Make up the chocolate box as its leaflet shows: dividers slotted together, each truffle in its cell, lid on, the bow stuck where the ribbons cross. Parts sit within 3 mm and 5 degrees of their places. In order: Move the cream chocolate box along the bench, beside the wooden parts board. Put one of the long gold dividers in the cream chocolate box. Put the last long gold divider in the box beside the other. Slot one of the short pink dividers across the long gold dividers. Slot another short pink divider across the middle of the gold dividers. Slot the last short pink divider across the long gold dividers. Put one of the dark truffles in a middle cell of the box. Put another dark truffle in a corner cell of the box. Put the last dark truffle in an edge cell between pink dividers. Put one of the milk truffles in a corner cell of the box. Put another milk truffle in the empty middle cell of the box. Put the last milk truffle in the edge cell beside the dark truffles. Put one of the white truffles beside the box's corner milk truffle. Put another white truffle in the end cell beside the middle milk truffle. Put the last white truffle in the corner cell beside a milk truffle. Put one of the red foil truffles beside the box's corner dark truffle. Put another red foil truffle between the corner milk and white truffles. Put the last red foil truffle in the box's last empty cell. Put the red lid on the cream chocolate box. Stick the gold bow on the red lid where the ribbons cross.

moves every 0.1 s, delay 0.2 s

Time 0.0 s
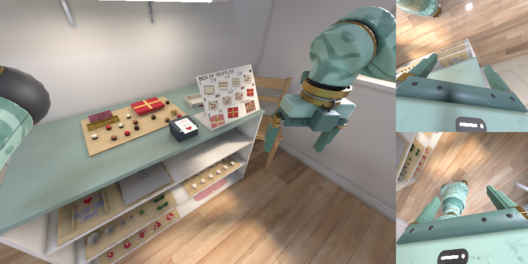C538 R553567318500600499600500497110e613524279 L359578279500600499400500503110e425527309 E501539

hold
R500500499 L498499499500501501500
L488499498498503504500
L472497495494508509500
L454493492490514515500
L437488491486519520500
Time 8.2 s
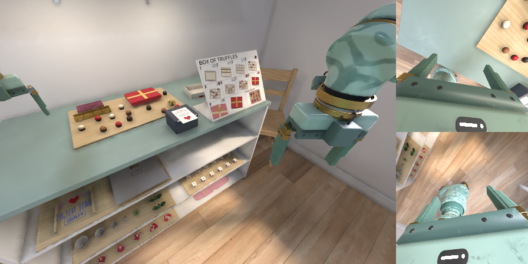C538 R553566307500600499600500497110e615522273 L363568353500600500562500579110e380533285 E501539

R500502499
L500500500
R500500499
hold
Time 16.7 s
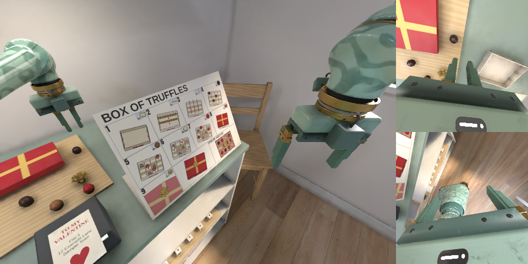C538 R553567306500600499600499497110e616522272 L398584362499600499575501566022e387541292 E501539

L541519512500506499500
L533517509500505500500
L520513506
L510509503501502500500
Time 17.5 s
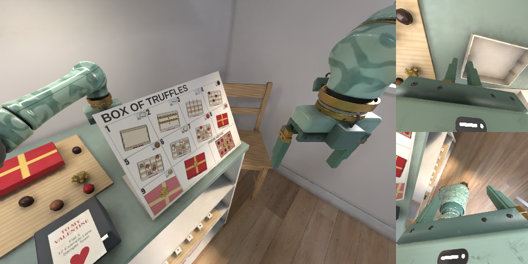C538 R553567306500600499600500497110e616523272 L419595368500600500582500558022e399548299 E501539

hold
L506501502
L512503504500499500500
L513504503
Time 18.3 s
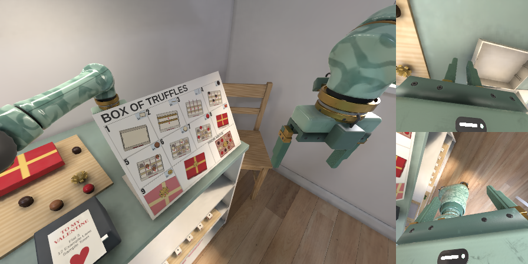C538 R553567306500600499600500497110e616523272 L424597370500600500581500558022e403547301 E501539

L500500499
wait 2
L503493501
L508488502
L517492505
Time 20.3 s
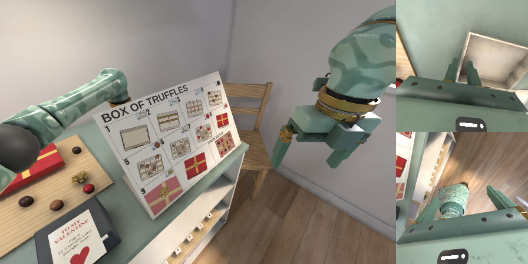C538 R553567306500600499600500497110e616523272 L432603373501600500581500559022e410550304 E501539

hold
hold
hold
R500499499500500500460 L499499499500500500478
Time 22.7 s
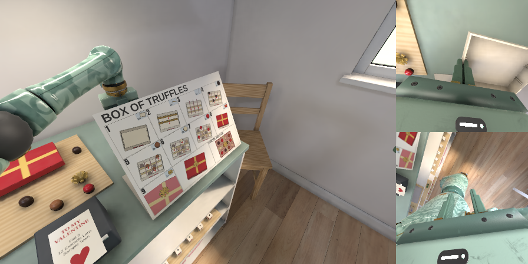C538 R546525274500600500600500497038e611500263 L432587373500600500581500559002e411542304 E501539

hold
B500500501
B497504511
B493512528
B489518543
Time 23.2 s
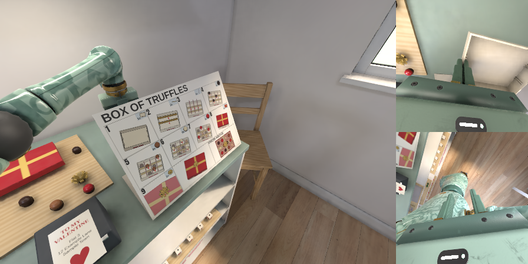C538 R546524274500600500600500497038e609500263 L432587372500600500581500559002e409542303 E501539

B486521552
B486521553
B488518545
B492513531
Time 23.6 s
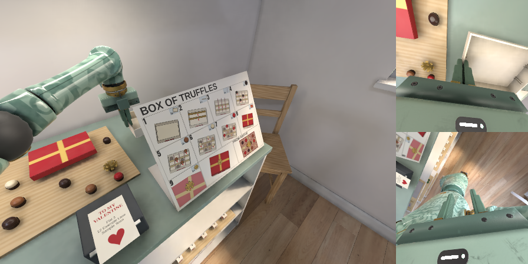C538 R546524274500600500600500497038e609500264 L432587373501600500580500559002e408542302 E501539

B497507515
B498507516
B495513531
L496499499 B492520546
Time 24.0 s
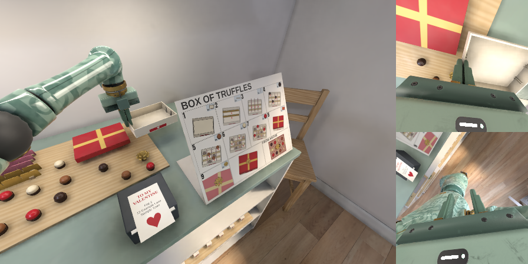C538 R546524274500600500600500497038e609500264 L433587373501600500581500559002e409542303 E501539

B491524554
B492524554
B493520545
R502500499 B495513530
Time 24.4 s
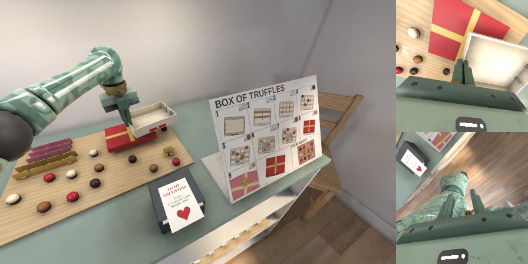C538 R546524274500600500600500497038e609500264 L432587373501600500580500559002e408542303 E501539

B498506514
B499507516
B498515531
B497521545
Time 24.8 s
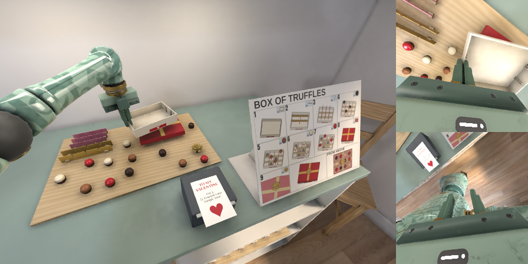C538 R546524274500600500600500497038e609500264 L432587373501600500581500559002e409542304 E501539

B497525554
B497524552
B497520543
B498513528
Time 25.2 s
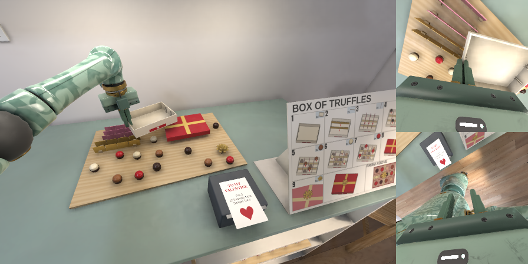C538 R546524274501600500600499497038e609500264 L432587373501600500580500559002e408542303 E501539

B500506514
B501508517
B501516533
B502523547
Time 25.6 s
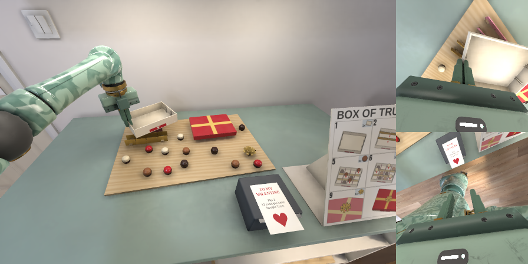C538 R546524274500600500600500497038e609500264 L432587373501600500581500559002e409542304 E501539

B502526554
B502525551
B502520540
B501512524
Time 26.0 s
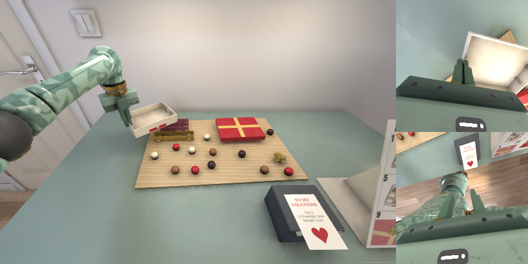C539 R546524274501600500600499497038e609500264 L432587372501600500580500559002e408542303 E501539

B501506514
B503508519
B505516535
B507522549
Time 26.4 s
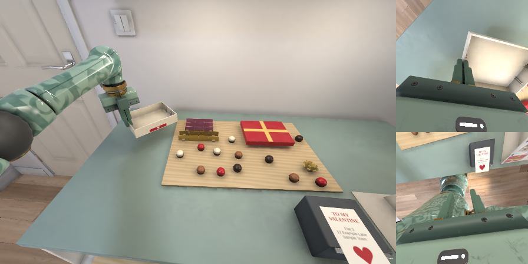C538 R546524274500600500600500497038e609500264 L432587373500600500581500559002e408542304 E501539

B508525554
B507523549
B505517537
B503509521
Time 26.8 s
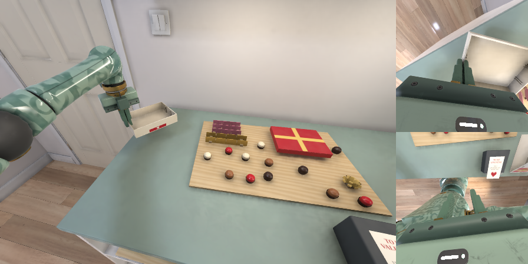C539 R546524274501600500600499497038e609500264 L432587372501600500580500559002e409542303 E501539

B503505513
B506509523
B510516539
B512521551
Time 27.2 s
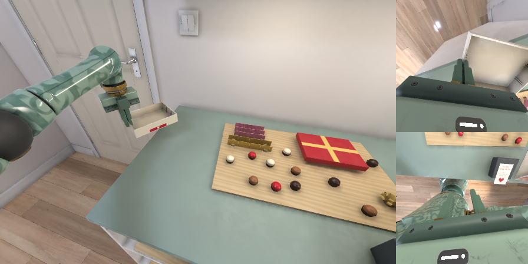C538 R546524274500600500600500497038e608500265 L432586373500600500581500559002e408542304 E501539

B512523556
B511521549
B509515537
B504507518
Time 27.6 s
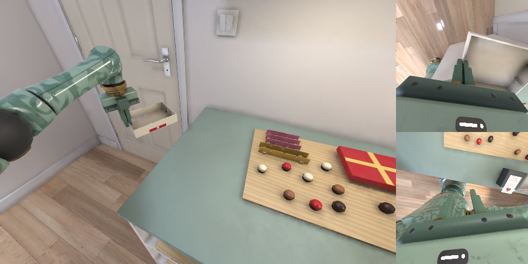C539 R546524274500600500600500497038e609500265 L432587372501600499581500559002e408542303 E501539

hold
hold
hold
hold
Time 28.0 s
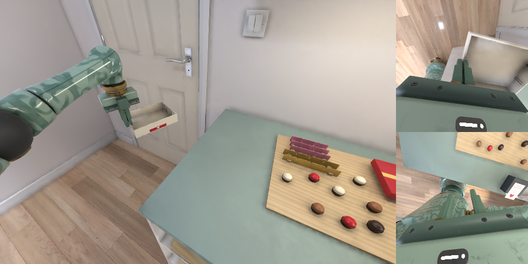C538 R546524274500600500600500497038e610500263 L432587373500600500581500559002e411542305 E501539

L509499497500503500500
L521499494500507500500
L535500490500513500500
L547501487500517500500
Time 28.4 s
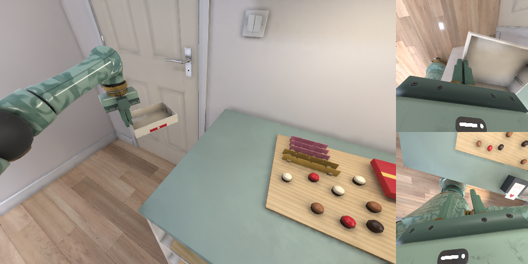C538 R546524274500600500600500497038e611500263 L435587372500600500583500556002e412542305 E501539

L555500485500520500500
L557500484500521499500
L557500484500520499500
L556501484500520500500
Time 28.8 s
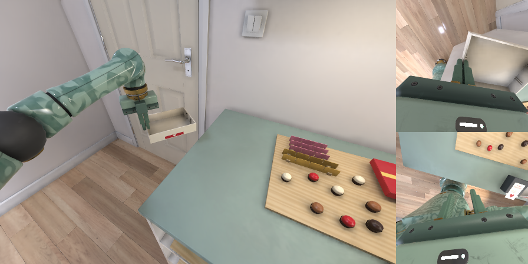C538 R546524274500600500600500497038e611500263 L456587366500600500595500532002e419544306 E501539

L556501484501520500500
L557501484501520499500
L556501485500520499500
L556503485500521499500
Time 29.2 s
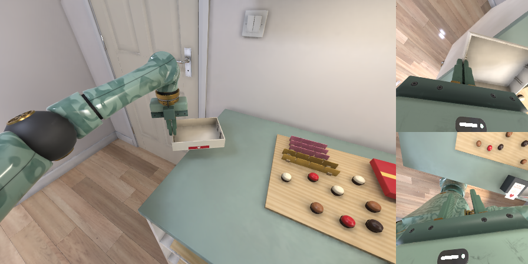C538 R546524274500600500600500497038e611500263 L481588359500600500600500502002e433545308 E501539

L553509485501520499500
L549518486501520500500
L535525491500517500500
L521529495500513499500
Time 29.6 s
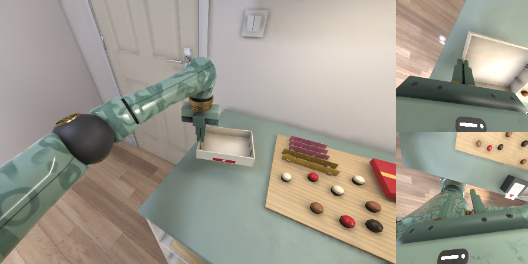C538 R546524274500600500600500497038e611500263 L505591352500600500596500471002e452548306 E501539

L509524498501508499500
L502515499501504499500
L500506499500502499500
hold
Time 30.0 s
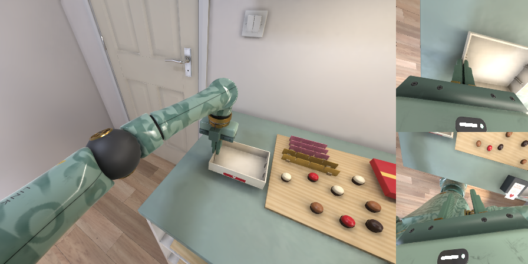C538 R546524274500600500600500497038e611500262 L513603350500600500589500454002e458554304 E501539

L499500500
hold
hold
L500501499
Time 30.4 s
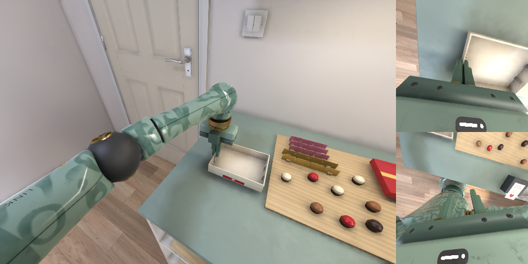C538 R546524274500600500600500497038e611500263 L513604350500600500588500453002e458554304 E501539

L500503499e498499501
L500504499e498499500
L500504500
L500504499
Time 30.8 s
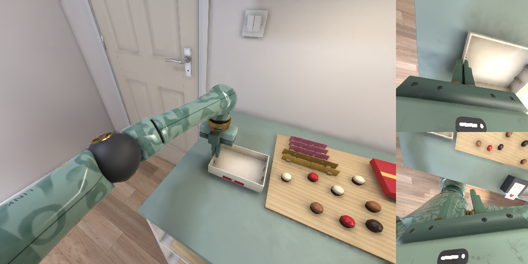C538 R546524274500600500600500497038e611500262 L513605349500600500588500453002e457554304 E501539

L500504499
L500499500
hold
hold
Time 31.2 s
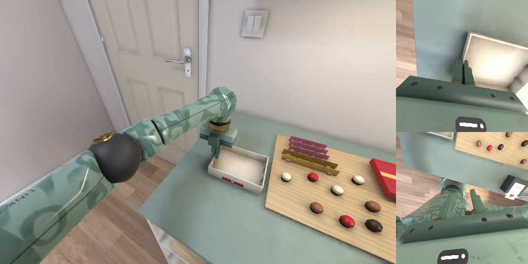C538 R546524274500600500600500497038e611500263 L513606350500600499588500453002e458555304 E501539

hold
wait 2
E498500
E482501
E454503
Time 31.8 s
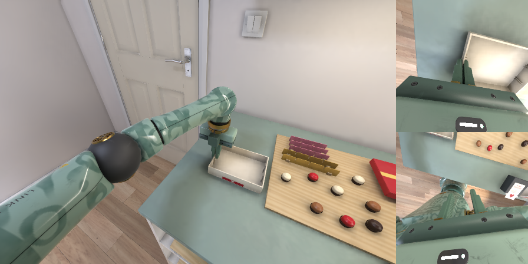C538 R546524274500600500600500497038e611500263 L513606350500600500588500453002e458555304 E501539

E420505
E392507
E377507
E379507
